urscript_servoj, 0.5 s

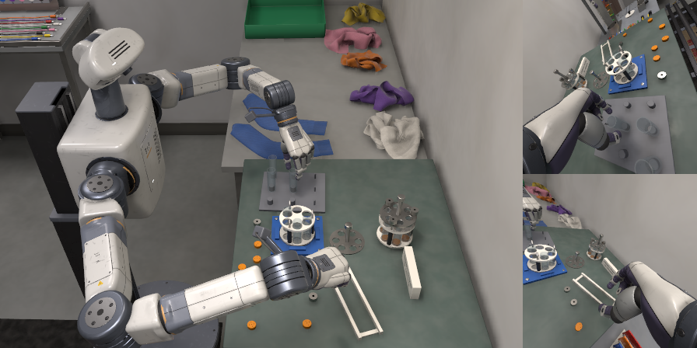R joints 86 75 -70 88 118 -66 -20, 559 -376 183, 0 30 -95, 82 55 18, 21, tips 15 22 125, 15 71 126, 7 44 74, -10 40 66, -22 39 59. L joints 73 45 -66 114 81 -69 5, 500 85 85, 0 0 -100, -50 87 0, 23, tips 15 -20 124, 15 -73 125, 6 -43 74, -10 -40 66, -21 -39 59. Torso joints 620. Camera 495 -1082 1069, -6 76 -65, 100 4 -4
servoj([1.5032, 1.3120, -1.2298, 1.5316, 2.0603, -1.1536, -0.3511]) # right
rq_move(201) # right
set_thumb([0.015, 0.022, 0.125]) # right
set_index([0.015, 0.071, 0.126]) # right
set_middle([0.007, 0.044, 0.074]) # right
set_ring([-0.010, 0.040, 0.066]) # right
set_little([-0.022, 0.039, 0.059]) # right
servoj([1.2787, 0.7922, -1.1486, 1.9880, 1.4068, -1.2048, 0.0921]) # left
rq_move(194) # left
set_thumb([0.015, -0.020, 0.124]) # left
set_index([0.015, -0.073, 0.125]) # left
set_middle([0.006, -0.043, 0.074]) # left
set_ring([-0.010, -0.040, 0.066]) # left
set_little([-0.021, -0.039, 0.059]) # left
set_torso([0.620])

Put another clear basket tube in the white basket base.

set_thumb([0.015, 0.022, 0.124]) # right
set_little([-0.021, 0.039, 0.059]) # right
rq_move(222) # left
set_thumb([0.015, -0.028, 0.124]) # left
set_index([0.015, -0.065, 0.126]) # left
set_middle([0.006, -0.043, 0.073]) # left
